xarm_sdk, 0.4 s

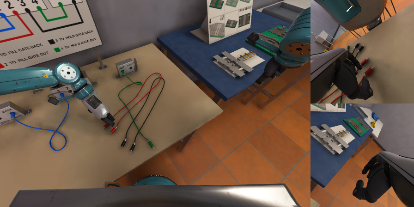R 455 -382 180, 0 0 -100, 50 -87 0, 10, tips 17 29 106, 18 65 107, 6 44 74. L 389 198 19, 0 -1 -100, 58 82 0, 19, tips 17 -23 106, 17 -70 107, 7 -44 74. Base. Head -1 56. Camera 153 -2 496, 56 -1 -83, -2 -100 0
right.set_servo_cartesian([454.6, -382.3, 179.5, 179.9, 0.0, 29.9])
right.set_gripper_position(91)
right.move_thumb(17.3, 29.2, 106.0)
right.move_index(17.7, 65.4, 107.4)
right.move_middle(6.3, 43.6, 74.0)
left.set_servo_cartesian([388.9, 198.5, 18.6, -179.8, 0.3, 144.7])
left.set_gripper_position(169)
left.move_thumb(16.9, -23.0, 106.4)
left.move_index(16.9, -70.2, 107.5)
left.move_middle(6.5, -44.0, 73.8)
base.move(0.0, 0.0, 0.0)
head.move(-1.2, 56.1)

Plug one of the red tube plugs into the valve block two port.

right.set_gripper_position(93)
right.move_thumb(17.3, 28.5, 106.3)
right.move_index(17.7, 65.1, 107.4)
right.move_middle(6.3, 43.8, 73.5)
left.set_servo_cartesian([383.8, 202.7, 2.9, -179.8, 0.3, 145.1])
left.set_gripper_position(171)
left.move_thumb(17.0, -23.3, 106.2)
left.move_index(17.3, -70.9, 107.7)
left.move_middle(6.5, -43.3, 73.0)
base.move(-0.1, 0.1, 0.0)
head.move(-1.0, 55.9)
